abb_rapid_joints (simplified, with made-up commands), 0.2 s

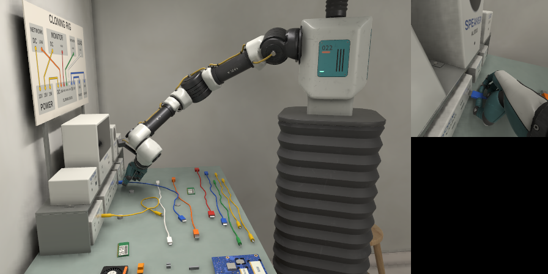R joints -26 65 62 -153 68 -19, 119 -740 22, 21 -47 -86, -90 -44 2, 4, tips 16 33 106, 18 60 108, 7 45 62, -10 43 55, -22 42 50. Torso joints 446. Base. Camera 1161 -30 470, -92 -33 -21, -33 94 0
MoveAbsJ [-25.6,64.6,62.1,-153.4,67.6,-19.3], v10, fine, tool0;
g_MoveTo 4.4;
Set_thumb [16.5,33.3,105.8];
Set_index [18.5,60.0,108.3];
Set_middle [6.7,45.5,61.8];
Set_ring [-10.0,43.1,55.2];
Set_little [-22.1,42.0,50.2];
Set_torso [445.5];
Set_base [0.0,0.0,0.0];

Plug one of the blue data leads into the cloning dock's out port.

MoveAbsJ [-24.7,64.5,61.3,-153.6,67.4,-20.1], v20, fine, tool0;
g_MoveTo 0.0;
Set_thumb [19.5,41.3,101.8];
Set_index [20.5,48.0,101.3];
Set_middle [6.6,44.7,62.7];
Set_ring [-10.2,43.7,55.5];
Set_little [-21.2,42.0,51.0];
